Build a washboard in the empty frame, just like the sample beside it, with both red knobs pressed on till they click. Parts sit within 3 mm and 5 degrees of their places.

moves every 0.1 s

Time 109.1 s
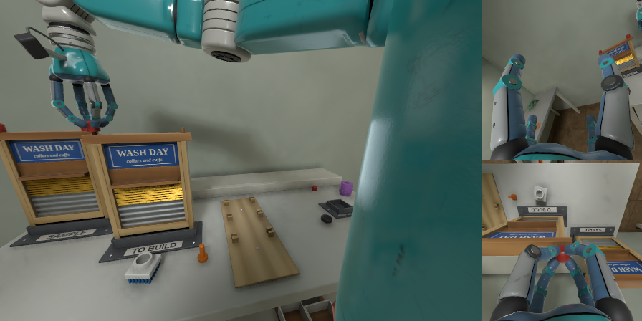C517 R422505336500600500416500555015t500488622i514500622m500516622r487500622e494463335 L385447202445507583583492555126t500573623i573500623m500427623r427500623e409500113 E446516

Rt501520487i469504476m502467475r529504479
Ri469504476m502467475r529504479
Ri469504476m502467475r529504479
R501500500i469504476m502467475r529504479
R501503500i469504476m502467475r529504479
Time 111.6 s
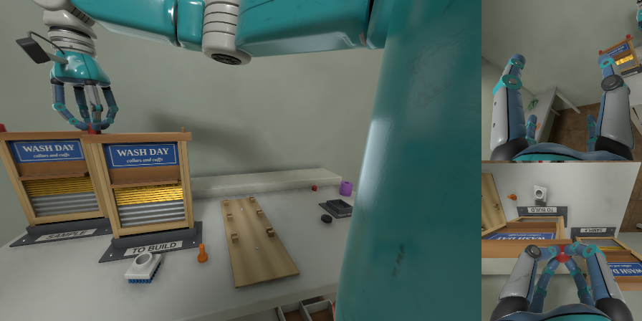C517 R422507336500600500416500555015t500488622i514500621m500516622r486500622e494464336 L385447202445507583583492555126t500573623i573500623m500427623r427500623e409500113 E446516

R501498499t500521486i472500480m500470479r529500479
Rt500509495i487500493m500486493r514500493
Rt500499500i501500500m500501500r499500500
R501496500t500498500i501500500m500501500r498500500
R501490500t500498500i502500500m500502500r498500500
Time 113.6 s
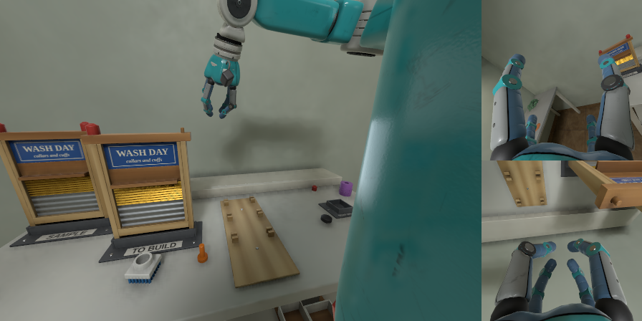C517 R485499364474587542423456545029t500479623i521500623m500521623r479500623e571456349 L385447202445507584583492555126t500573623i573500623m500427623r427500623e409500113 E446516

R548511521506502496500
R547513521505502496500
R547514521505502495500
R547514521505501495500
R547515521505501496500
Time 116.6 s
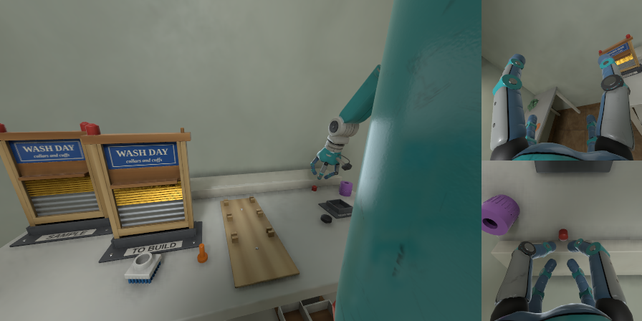C517 R584562408493595532417477550029t500479623i521500623m500521623r479500623e591460340 L385447202445507583583492555126t500573623i573500623m500427623r427500623e409500113 E446516

hold
R499498500
hold
hold
hold
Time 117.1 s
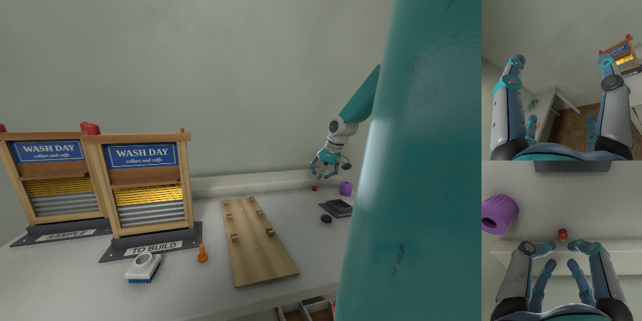C517 R583562408493595532417477550029t500479623i521500623m500521623r479500623e591460340 L385447202445507583583492555126t500573623i573500623m500427623r427500623e409500113 E446516

R499509502
R498519504
R497525506
R497526507500501500500
R498521506
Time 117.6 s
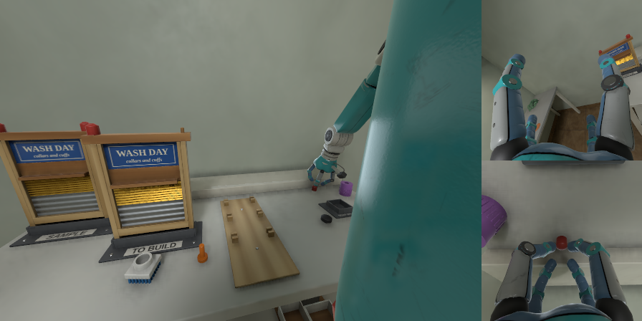C517 R582570410493595532417477551029t500479623i521500623m500521623r479500623e585467345 L385447202445507583583492555126t500573623i573500623m500427623r427500623e409500113 E446516

R499515505
R499511504
R499508503
R500504501
hold
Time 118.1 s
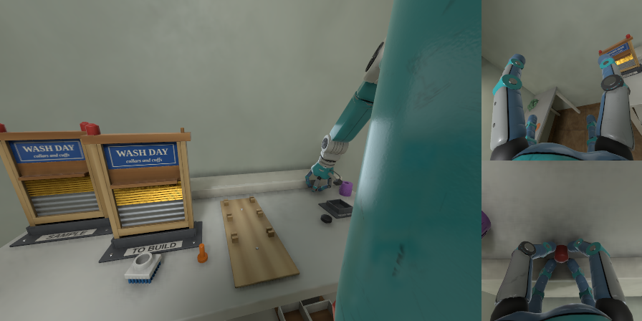C517 R582578413493595532417477551029t500479623i521500623m500521623r479500623e583473347 L385447202445507583583492555126t500573623i573500623m500427623r427500623e409500113 E446516

R500499500
hold
Rm500499499r501500500
R500499498496500499500t500505498i493500497m500491496r508500497e502503499
R501498496492500499500t500502500i498500500m500498500r502500500
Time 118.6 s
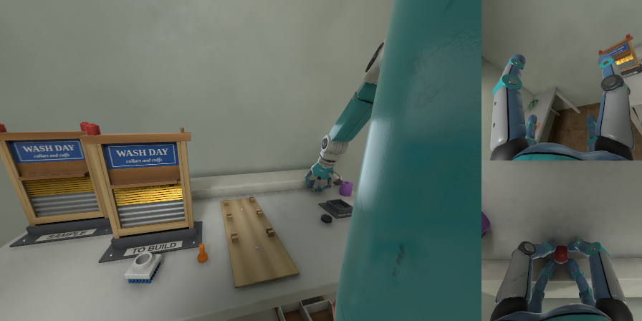C517 R581578412494595530417478552025t500480622i520500622m500519622r481500623e583474347 L385447202445507583583492555126t500573623i573500623m500427623r427500623e409500113 E446516

R502499494489500498500t500506497i491500496m500491496r509500496
R500498494488499497500t500498501i502500501m500503501r498500501
R501498494487499497500t500503499i495500498m500495498r505500498e496511503
R502498495487500497500t500507497i489500495m500490495r511500495e495514503
R502499496489501498500t500510496i486500494m500486494r514500493e492513503
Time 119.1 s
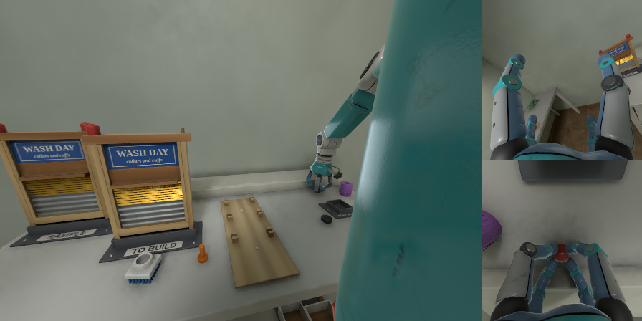C517 R583578409499600507416495554018t500483622i516500621m500515621r485500621e581479349 L385447202445507583583492555126t500573623i573500623m500427623r427500623e409500113 E446516

R499498498493500499500t500507497i490500495m500490496r511500495e493510504
Rt500504498i493500497m500494498r508500497
R501499499499500500500t500502499i496500498m500497498r505500498
Rt500501500i498500499m500498499r503500499
R500499500t500500501i499500500m499500500r501500499
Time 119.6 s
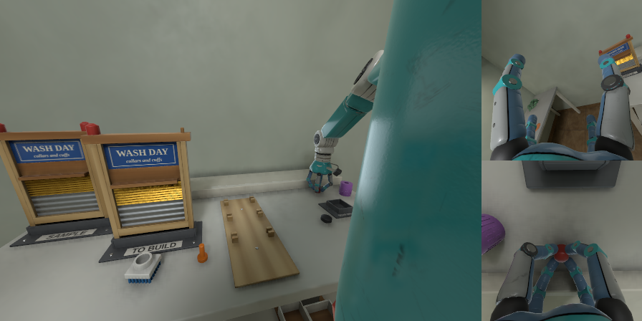C517 R583578408500600500416500555018t500483622i516500621m500515621r485500622e579481350 L385447202445507583583492555126t500573623i573500623m500427623r427500623e409500113 E446516

Rt500502499i496500499m500497499r504500498
Rt500512493i483500491m500484491r517500490
Rt500522486i471500479m500472480r529500479
Rt500525482i466500472m500467473r534500472
hold
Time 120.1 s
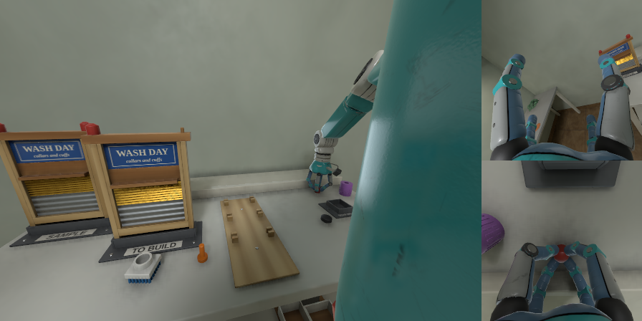C517 R583578408500600500416500555015t500485621i514500621m500513620r486500621e579481350 L385447202445507583583492555126t500573623i573500623m500427623r427500623e409500113 E446516

hold
hold
Rt500523484m500469475r532500474
hold
hold
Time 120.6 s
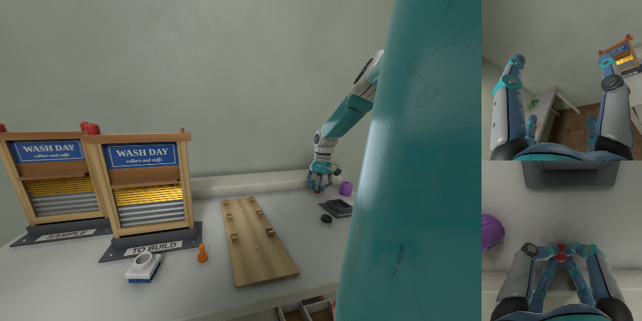C517 R583578408500600500416500555014t500486621i514500621m500513620r487500620e579481350 L385447202445507583583492555126t500573623i573500623m500427623r427500623e409500113 E446516

hold
hold
R501500500
hold
hold
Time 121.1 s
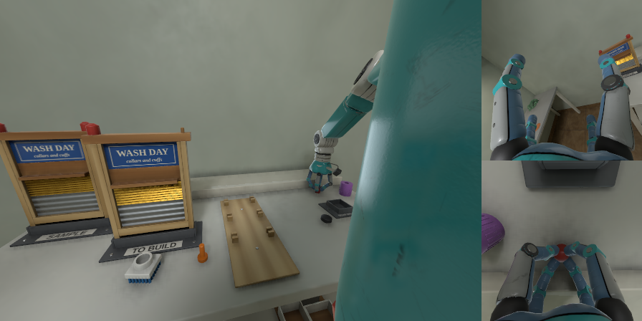C517 R583578408499600500416499555014t500485621i514500621m500513620r486500620e579481350 L385447202445507583583492555126t500573623i573500623m500427623r427500623e409500113 E446516

R501501499t500518488i474500481m500475482r526500482
R501502499t500507497i490500495m500490495r510500495
Rt500499500i501500500m500501500r499500500
Rt500498500i502500500m500502500r499500500
Rt500497500i502500500m500503500r498500500
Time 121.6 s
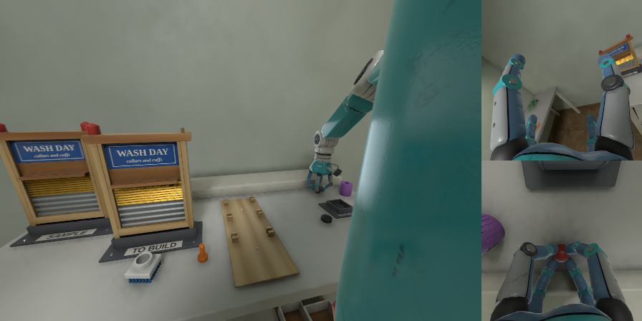C517 R583578408500600500416499555019t500483621i516500621m500515620r484500621e579481350 L385447202445507583583492555126t500573623i573500623m500427623r427500623e409500113 E446516

Ri502500500r498500500
hold
hold
Rt500501502i500500502m500501503r499500503
R501500500i499500502r500500503
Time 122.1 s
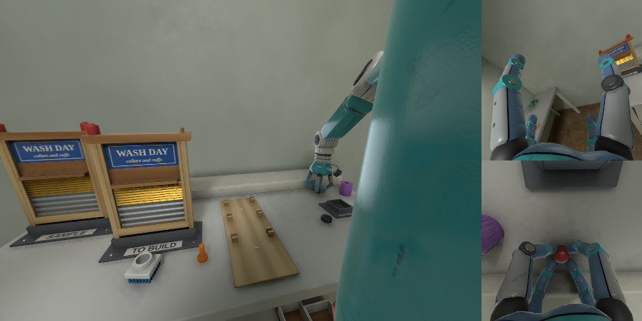C517 R583579408500600500416500555023t500481622i518500622m500517621r482500622e579482350 L385447202445507583583492555126t500573623i573500623m500427623r427500623e409500113 E446516

R500499500t500503501i498500501m500499502r502500501
Rt500503498i496500498m500496498r505500498
Rt500513494i482500491m500482491r518500491
Rt500505498i494500497m500493497r507500497
Rt500513494i482500491m500482491r518500490
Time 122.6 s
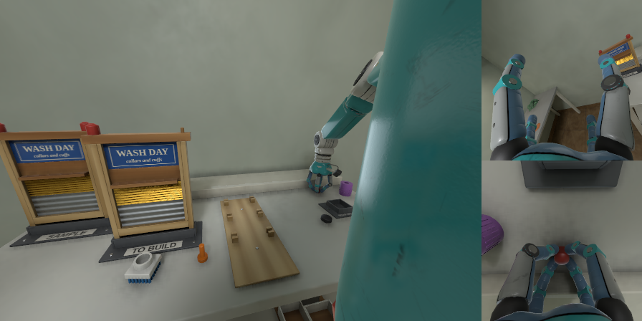C517 R583579408500600500416500555017t500485622i515500622m500515622r485500622e579482350 L385447202445507583583492555126t500573623i573500623m500427623r427500623e409500113 E446516

Rt500521487i471500480m500471480r529500479
R501497499t500525482i466500473m500466473r534500472
R501491499t500526481i465500471m500465471r535500470
R500483499501500499500
R498472498504500499500i465500471m500465471
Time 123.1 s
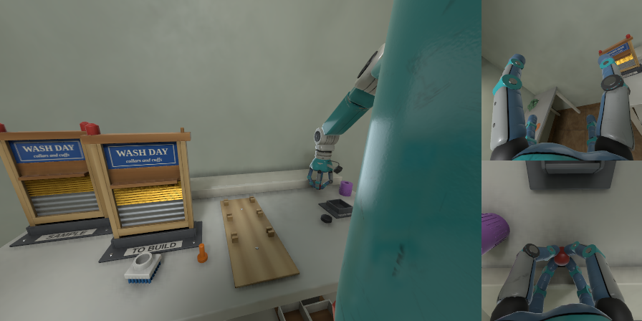C517 R583574408501600502416500555014t500486621i514500621m500514621r486500621e580478349 L385447202445507583583492555126t500573623i573500623m500427623r427500623e409500113 E446516

R495463496506500498500r535500471
R489457492510500498500
R482455487513500498500
R476456484515500498500
R471460482516500498500
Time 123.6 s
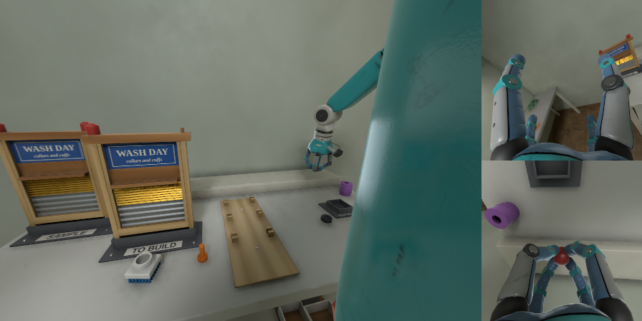C517 R573550403505597525416490553014t500486621i514500621m500514621r486500621e592456338 L385447202445507583583492555126t500573623i573500623m500427623r427500623e409500113 E446516

R467463481515500499500
R465465480513500501500
R465468479509500502500
R464469479504499503500
R463470480501499504500
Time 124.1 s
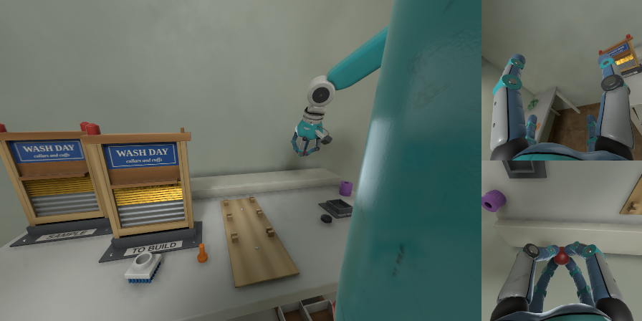C517 R554532392502591542416479550014t500486621i514500621m500514621r486500621e597446327 L385447202445507583583492555126t500573623i573500623m500427623r427500623e409500113 E446516

R462472479499499504500
R462474478498499504500e501503501
R461474478497499504500e500506504
R460475478496499505500
R459476479495499504500
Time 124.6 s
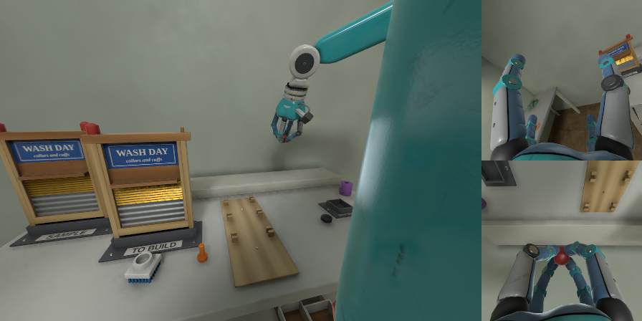C517 R532518380494592538417474550014t500486621i514500621m500514621r486500621e597447328 L385447202445507583583492555126t500573623i573500623m500427623r427500623e409500113 E446516

R459477479492499503500
R459478478489499502500
R458478478487499500500
R458479479485499498500
R457480479485500497500
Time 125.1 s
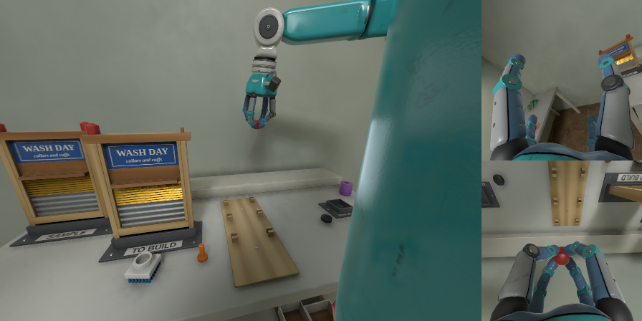C517 R508506368493599515417486554014t500486621i514500621m500514621r486500621e585454342 L385447202445507583583492555126t500573623i573500623m500427623r427500623e409500113 E446516

R457481478487500496500
R457482477490500495500e450509523
R457483477492500496500
R457485476495500498500
R457487476498500499500
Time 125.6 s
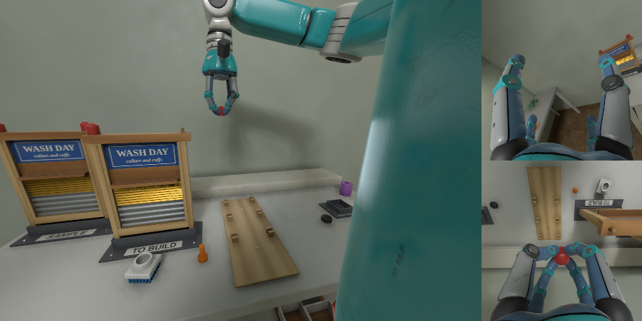C517 R484498355500600500416500555014t500486621i514500621m500514621r486500621e558459353 L385447202445507583583492555126t500573623i573500623m500427623r427500623e409500113 E446516

R458489477
R460492478
R470497483
R480501489
R488503493
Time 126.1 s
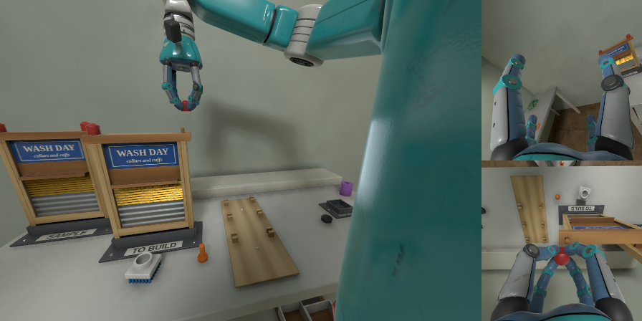C517 R467496346500600500416500555014t500486621i514500621m500514621r486500621e537460354 L385447202445507583583492555126t500573623i573500623m500427623r427500623e409500113 E446516

R492503495
R496502497
hold
hold
hold
hold
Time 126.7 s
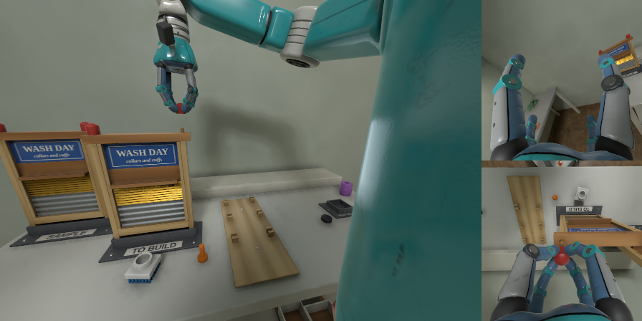C517 R465497345500600500417500555014t500486621i514500621m500514621r486500621e535461354 L385447202445507583583492555126t500573623i573500623m500427623r427500623e409500113 E446516

hold
R501498500
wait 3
R500505500
R500512500
R500515499
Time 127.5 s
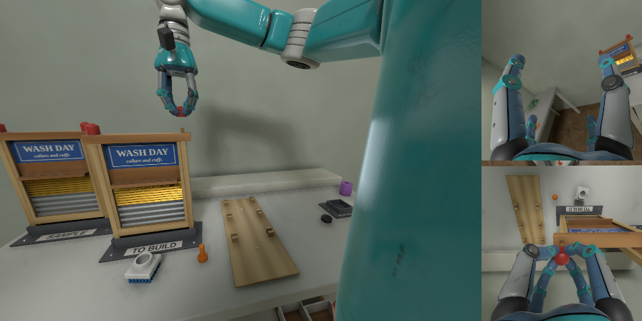C517 R465500345500600500416500555014t500486621i514500621m500514621r486500621e535462354 L385447202445507583583492555126t500573623i573500623m500427623r427500623e409500113 E446516

R500514499
R501510500
R501506500
R501504500
R500504499
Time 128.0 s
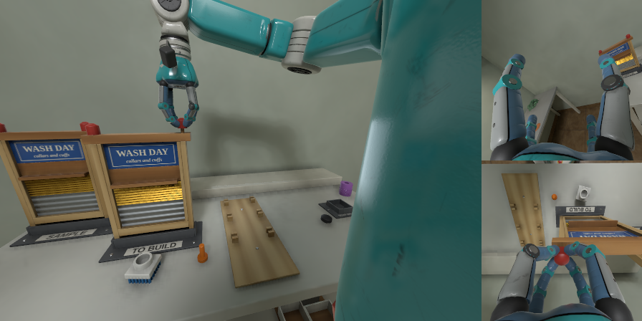C517 R465506345500600500416500555014t500486621i514500621m500514621r486500621e536464355 L385447202445507583583492555126t500573623i573500623m500427623r427500623e409500113 E446516

Re501499500
R501500500
hold
hold
R501502499
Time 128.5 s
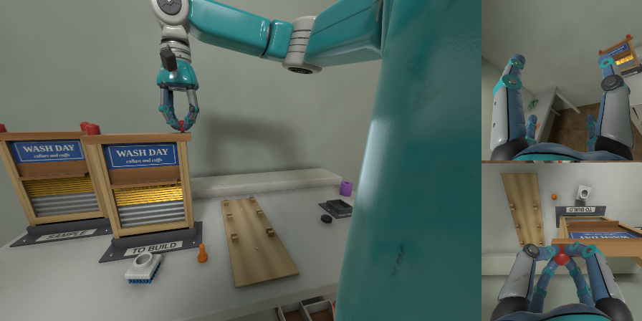C517 R465507345500600500416500555014t500486621i514500621m500514621r486500621e536464355 L385447202445507583583492555126t500573623i573500623m500427623r427500623e409500113 E446516

R501506499
R501508500
R500509500
R500512500
R501515500
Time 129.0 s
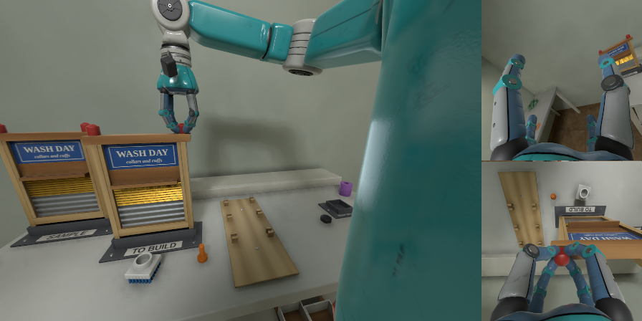C516 R465509345498600500417499555014t500487621i513500621m500514621r486500621e536465355 L385447202445507583583492555126t500573623i573500623m500427623r427500623e409500113 E446516

R501515500
hold
hold
R501508501
R501503500
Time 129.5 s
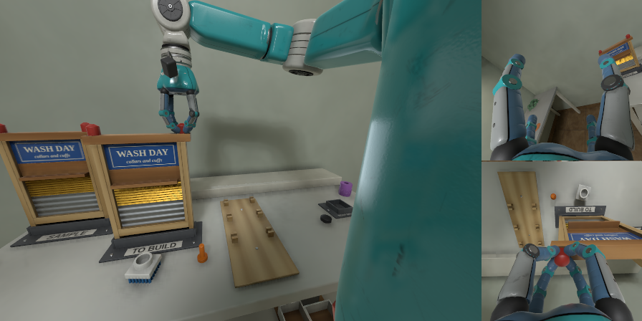C517 R465509345499600500417499555014t500487621i513500621m500514621r486500621e536465355 L385447202445507583583492555126t500573623i573500623m500427623r427500623e409500113 E446516

R501499500
R501495500
R501495500
hold
hold
R501496499
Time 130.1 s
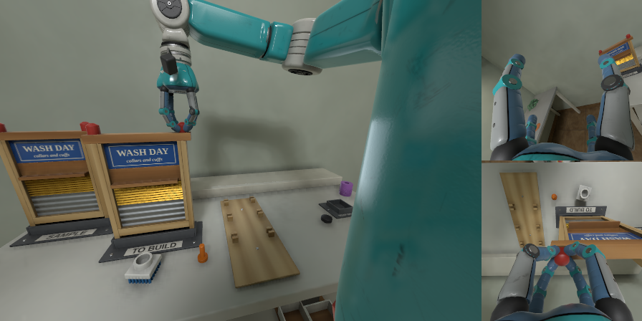C517 R465508345500600500416500555014t500487621i514500621m500514621r486500621e536465355 L385447202445507583583492555126t500573623i573500623m500427623r427500623e409500113 E446516

R501497499t500514493i480500488m500479488r521500488
R501498499t500499500i499500500m500499500r501500500
R501499499t500499500i501500500m500501500r499500500
Rt500498499i502500499m500502499r498500499
Rt500498499i503500499m500503499r498500499
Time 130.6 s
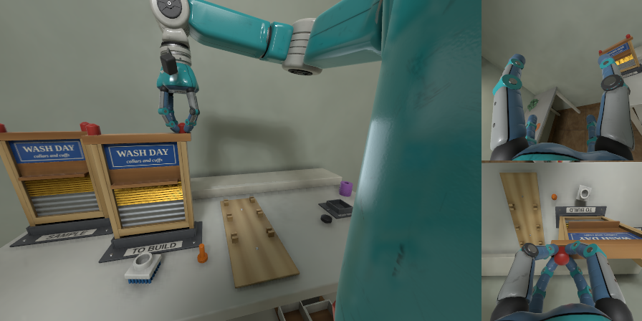C517 R465508345500600500416500555019t500484622i516500622m500516622r484500622e536465355 L385447202445507583583492555126t500573623i573500623m500427623r427500623e409500113 E446516

R500498500t500492500i508500500m500509500r492500500
R501490500t500482501i518500501m500518501r482500501
R501478499t500483501i518500501m500517501r482500501
R502467496501500501500t500489501i513500501m500512501
R503461490502500503500
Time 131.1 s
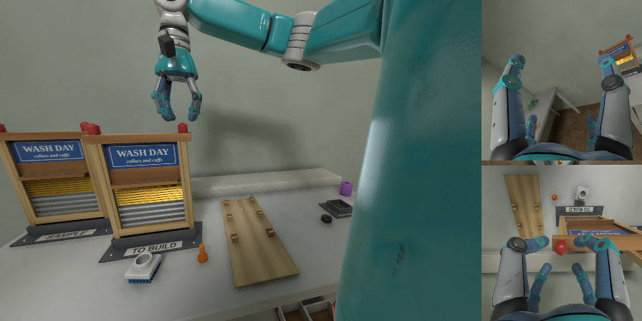C517 R465500345499600500416499555055t500465623i534500623m500534623r466500623e536462354 L385447202445507583583492555126t500573623i573500623m500427623r427500623e409500113 E446516

R505464484505500507500t500498500m500503500e509482497
R507474478508500511500t500499500e516485498
R508480474509500514500e519488498
R508483473509500515500
R506486476508500513500
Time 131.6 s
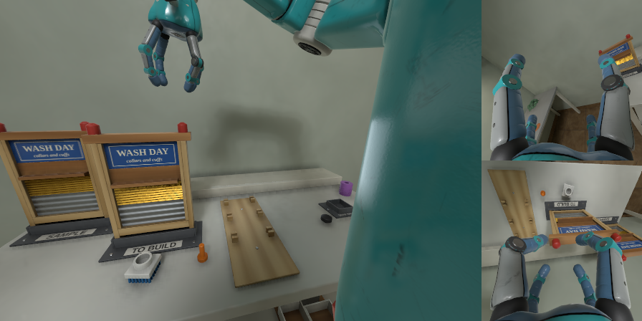C517 R468485333478596515419473553060t500464623i536500623m500537623r464500623e543454353 L385447202445507583583492555126t500573623i573500623m500427623r427500623e409500113 E446516

R505489482506500509500
R503493489503500505500
hold
hold
hold
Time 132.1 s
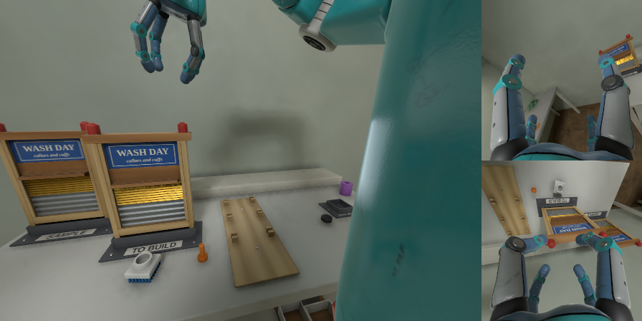C517 R468482328469593520422463551060t500464623i536500623m500537623r463500623e545452352 L385447202445507583583492555126t500573623i573500623m500427623r427500623e409500113 E446516

hold
hold
hold
hold
hold
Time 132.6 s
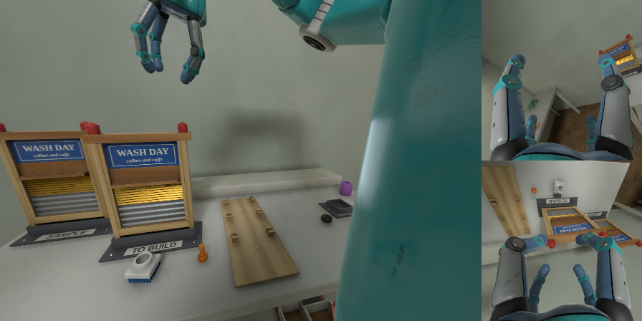C517 R468482328469593520422463551060t500464623i536500623m500537623r463500623e545452352 L385447202445507583583492555126t500573623i573500623m500427623r427500623e409500113 E446516

hold
hold
hold
hold
hold
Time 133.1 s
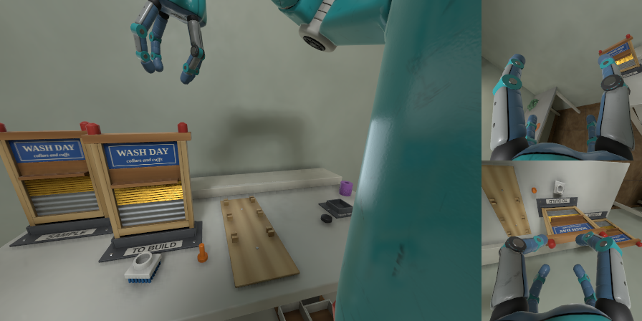C517 R468482328469593520422463551060t500464623i536500623m500537623r463500623e545452352 L385447202445507583583492555126t500573623i573500623m500427623r427500623e409500113 E446516

done
